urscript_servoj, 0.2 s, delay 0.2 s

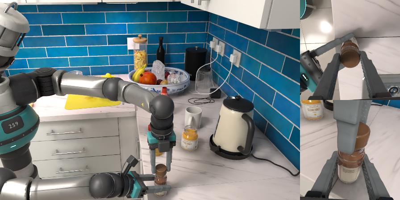R joints 62 -3 -71 50 -86 27 -44, 553 241 952, 35 84 -41, 92 -38 2, 42. L joints 88 29 -75 51 -100 99 159, 548 233 1020, 1 0 -100, 66 75 1, 38. Torso joints 266. Camera 874 -238 1562, -55 70 -45, 79 62 0
servoj([1.0786, -0.0520, -1.2340, 0.8712, -1.5038, 0.4724, -0.7620]) # right
rq_move(120) # right
servoj([1.5421, 0.5136, -1.3148, 0.8827, -1.7485, 1.7318, 2.7740]) # left
rq_move(134) # left
set_torso([0.266])

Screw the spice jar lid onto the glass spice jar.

servoj([1.0783, -0.0521, -1.2337, 0.8711, -1.5037, 0.4719, -0.7629]) # right
rq_move(151) # right
servoj([1.5346, 0.5159, -1.3156, 0.8868, -1.7499, 1.7246, 2.7750]) # left
rq_move(255) # left
